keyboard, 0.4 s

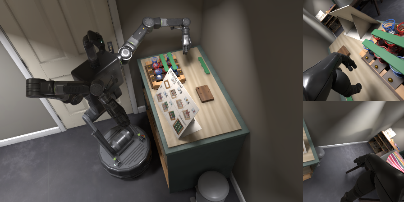R -257 1143 783, 0 100 0, 75 0 -66, 96, tips 15 -12 123, 21 106 124, 4 106 125, -13 107 122, -28 104 102. L 160 1409 1599, 2 100 0, -2 0 100, 43, tips 15 -18 124, 24 -76 125, 6 -76 125, -10 -40 66, -21 -39 60. Base. Camera 1607, -6 79 61, 100 8 0

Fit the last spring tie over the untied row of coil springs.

L> d41 r3 w7 q21
